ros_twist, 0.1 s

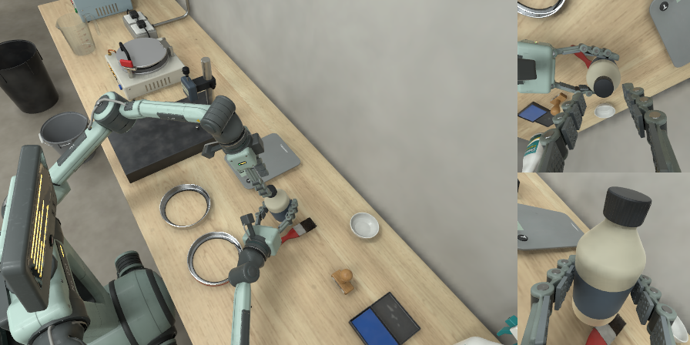R 666 -106 1005, 81 55 -20, 58 -73 34, 64. L 618 -85 1129, 33 -18 -93, 45 89 -2, 52. Camera 345 -497 1823, 32 51 -80, 85 -53 0

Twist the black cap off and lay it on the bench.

right_twist: {linear: {x: 0.000, y: 0.001, z: 0.000}, angular: {x: 0.00, y: 0.00, z: 0.00}}
right_gripper: {position: 0.050}
left_twist: {linear: {x: 0.037, y: -0.015, z: -0.090}, angular: {x: 0.00, y: 0.00, z: 0.00}}
left_gripper: {position: 0.052}
